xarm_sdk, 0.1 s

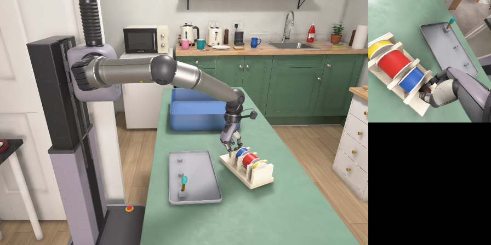R 598 -200 64, 51 5 -86, -80 -34 -49, 7, tips 13 26 104, 13 54 105, 5 38 53, -8 35 47. Base. Camera 385 -1049 583, 1 90 -43, 100 -2 -1
arm.set_servo_cartesian([597.7, -200.3, 64.1, -150.1, -7.7, -71.1])
arm.set_gripper_position(73)
arm.move_thumb(12.6, 26.1, 103.9)
arm.move_index(12.7, 53.6, 104.7)
arm.move_middle(5.4, 37.6, 53.2)
arm.move_ring(-8.3, 35.2, 47.0)
base.move(0.0, 0.0, 0.0)

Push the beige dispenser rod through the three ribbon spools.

arm.set_servo_cartesian([600.1, -204.3, 64.4, -149.6, -7.6, -71.2])
arm.set_gripper_position(0)
arm.move_thumb(14.6, 39.1, 99.4)
arm.move_index(15.2, 40.6, 100.2)
arm.move_middle(5.4, 37.6, 53.1)
arm.move_ring(-8.3, 36.2, 47.0)
base.move(-0.1, 0.0, 0.0)
